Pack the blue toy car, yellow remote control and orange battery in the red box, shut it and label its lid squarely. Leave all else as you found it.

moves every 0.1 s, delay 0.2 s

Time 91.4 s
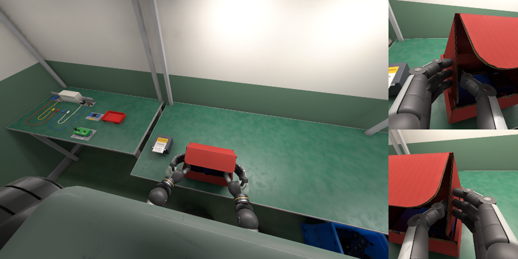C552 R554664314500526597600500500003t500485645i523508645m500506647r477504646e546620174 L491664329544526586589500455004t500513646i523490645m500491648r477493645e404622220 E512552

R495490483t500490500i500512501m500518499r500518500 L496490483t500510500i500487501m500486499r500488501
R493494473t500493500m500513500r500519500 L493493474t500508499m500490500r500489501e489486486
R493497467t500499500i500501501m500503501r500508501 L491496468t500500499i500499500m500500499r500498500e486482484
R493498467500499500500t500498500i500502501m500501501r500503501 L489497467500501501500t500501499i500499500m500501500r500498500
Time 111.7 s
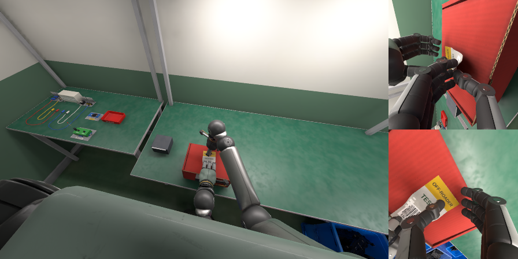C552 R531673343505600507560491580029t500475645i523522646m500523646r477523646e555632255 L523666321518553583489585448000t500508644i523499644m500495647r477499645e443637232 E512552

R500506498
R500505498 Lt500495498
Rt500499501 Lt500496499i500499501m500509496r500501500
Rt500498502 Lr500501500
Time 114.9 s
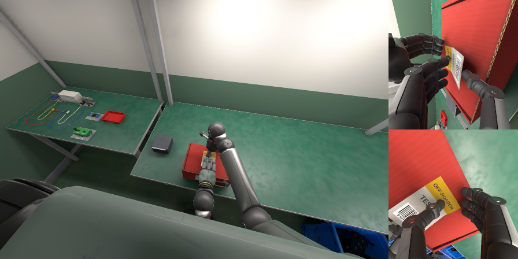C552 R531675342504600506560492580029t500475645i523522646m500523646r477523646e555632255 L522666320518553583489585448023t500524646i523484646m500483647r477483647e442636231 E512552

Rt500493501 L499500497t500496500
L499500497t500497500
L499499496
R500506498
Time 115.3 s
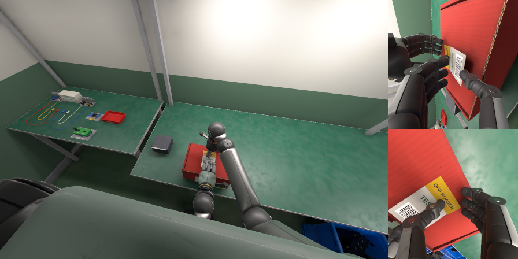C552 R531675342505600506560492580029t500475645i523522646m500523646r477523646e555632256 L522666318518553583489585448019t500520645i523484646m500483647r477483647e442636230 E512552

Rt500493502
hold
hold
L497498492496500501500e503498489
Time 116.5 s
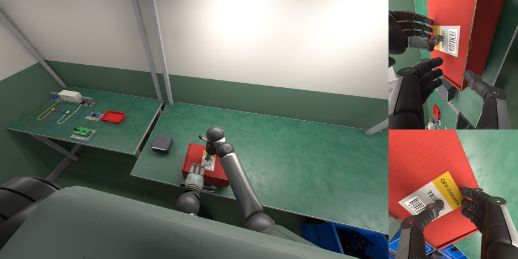C552 R530674336508599512559486579032t500473646i523523646m500523646r477523646e560635249 L502661310516568571485573433045t500532646i523469647m500469647r477469647e434630214 E512552

R495502473504500496500t500498500 L456490511e456491511
R495502477504500497500 L457490512500499500500e452488515
R496502482503500498500t500498500 L458491513
R498502489t500498500 L464492511
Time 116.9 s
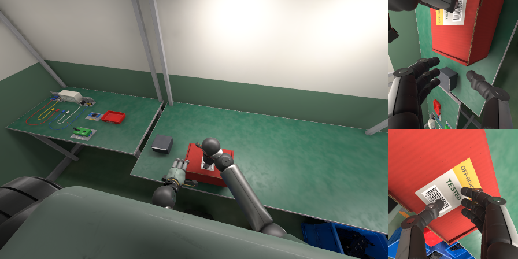C552 R527674326513597518559478578031t500474645i523523646m500523646r477523646e568636243 L483657315515569571485572432049t500534645i523467647m500467647r477467647e415627219 E512552

Rt500498501 L472494508
L485496504
R501501498
hold
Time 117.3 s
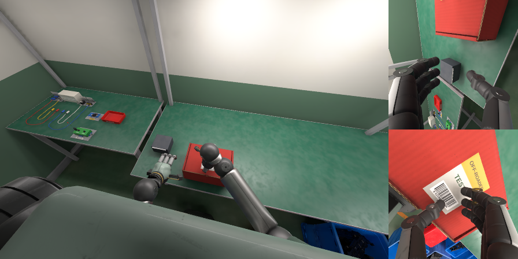C552 R527674323514597519558476578029t500476645i523523646m500523646r477523646e571636242 L471655318515569571485572432049t500534645i523467647m500467647r477467647e398619225 E512552

hold
hold
L500500499
R501496498502500499500t500493501i500504500m500504500r500504500
R501487498504500499500t500490500i500505500m500505500r500505500
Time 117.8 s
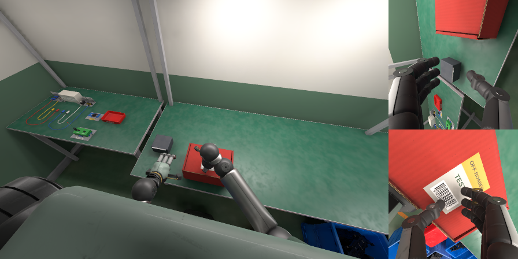C552 R527674323514597519558476578029t500476645i523523646m500523646r477523646e570636242 L471655318515569571486572432049t500534645i523467647m500467647r477467647e398619225 E512552

R508479497506500499500t500494500i500505500
R520477494507500498500t500499499
R533480491506500498500
R542483489505500499500
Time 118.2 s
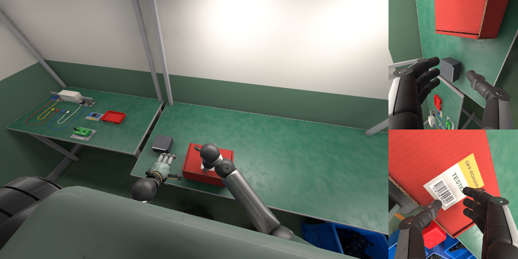C552 R529668322516595525558470576041t500468645i523527646m500527646r477527646e577635241 L471655318515569571485572432049t500534645i523467647m500467647r477467647e398619225 E512552

R546485488505500499500t500501500
R548486488506500499500
R547486489506500499500
R548485489505500498500
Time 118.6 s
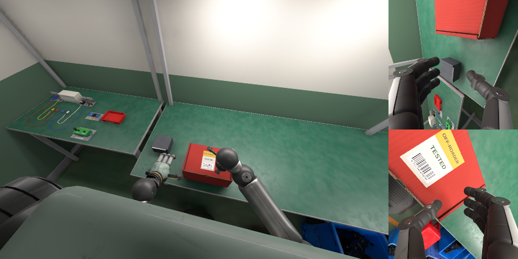C552 R547661319517593533557463573040t500470645i523528647m500527646r477528646e588634228 L471655318515569571485572432049t500534645i523467647m500467647r477467647e398619225 E512552

R543486490504501498500e506496467
R535489491504501499500e500497471
R522493494503500499500e500498481
R510496497
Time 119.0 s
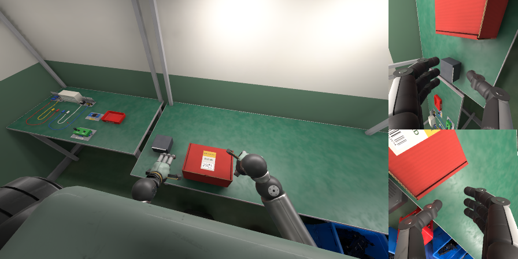C552 R567655315518590540557457570039t500470645i523528647m500528646r477528646e590633214 L471655319515569571485572432049t500534645i523467647m500467647r477467647e398619226 E512552

hold
hold
hold
hold
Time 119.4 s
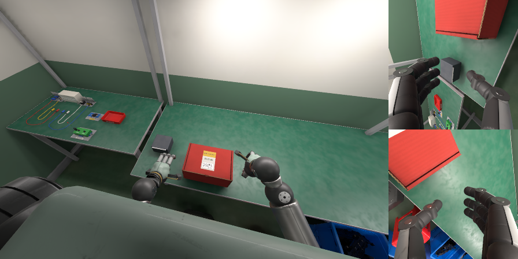C552 R571653314519589542556456570039t500470645i523528647m500528646r477528646e591633212 L471655319515569571485572432049t500534645i523467647m500467647r477467647e398619226 E512552

hold
R500500500
hold
R499499500
hold
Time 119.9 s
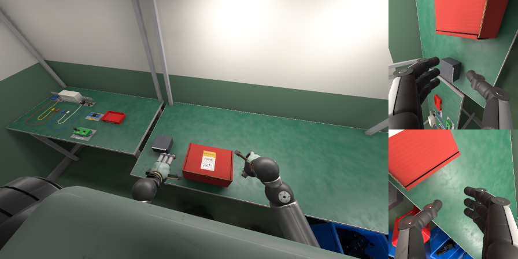C552 R571654314519589541556455570039t500470645i523528647m500528646r477528646e591633212 L471655319515569571485572432049t500534645i523467647m500467647r477467647e398619226 E512552

hold
hold
hold
hold
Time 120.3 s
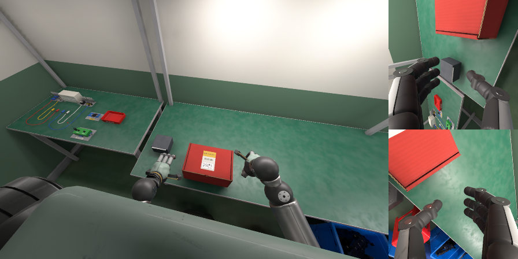C552 R571653314519589541556455570039t500470645i523528647m500528646r477528646e591633212 L471655319515569571485572432049t500534645i523467647m500467647r477467647e398619226 E512552

hold
hold
hold
hold
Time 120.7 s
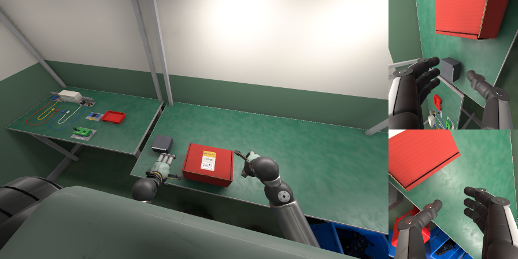C552 R571653314519589541556455570039t500470645i523528647m500528646r477528646e591633212 L471655319515569571485572432049t500534645i523467647m500467647r477467647e398619226 E512552

hold
hold
hold
hold
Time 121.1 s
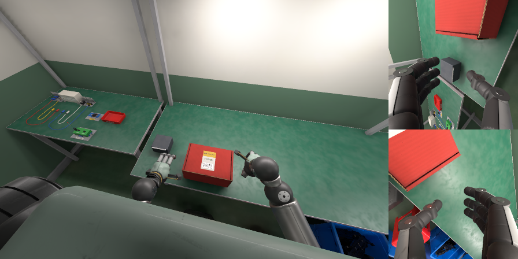C552 R571653314519589541556456570039t500470645i523528647m500528646r477528646e591633212 L471655319515569571485572432049t500534645i523467647m500467647r477467647e398619226 E512552

done
